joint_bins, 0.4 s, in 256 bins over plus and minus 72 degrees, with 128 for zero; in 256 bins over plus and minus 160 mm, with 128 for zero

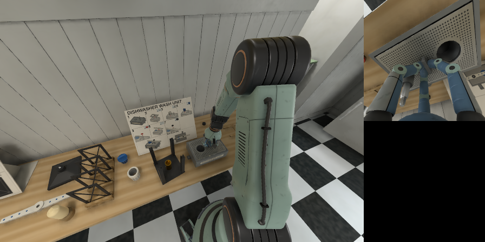R joints 31 23 125 12 27 -64, 327 -196 83, 2 2 -100, 92 40 2, 2, tips 0 -6 146, 12 8 146, -6 2 145. Torso joints 290. Base. Camera 42 169 724, 61 -35 -71, -50 -86 0

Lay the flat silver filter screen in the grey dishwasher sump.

128 129 128 128 127 129 27 128 128 128 128 128 128 128 128 128 128 128 128 128
